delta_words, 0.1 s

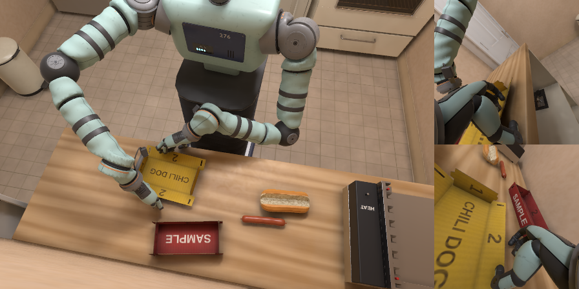R -212 835 212, -11 99 13, 65 17 -74, 28, tips 13 11 90, 13 67 92, 5 37 62. L -162 832 374, -22 97 -9, 90 23 36, 28, tips 13 -11 90, 13 -68 91, 5 -37 62. Camera 1703, -1 90 43, 100 1 0

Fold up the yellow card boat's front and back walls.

R right 1 down 6 away 3 tipleft 1t500500500i500500500m500500500 L down 6 near 4 tipleft 1 open 1t500501500i500500500m500500501
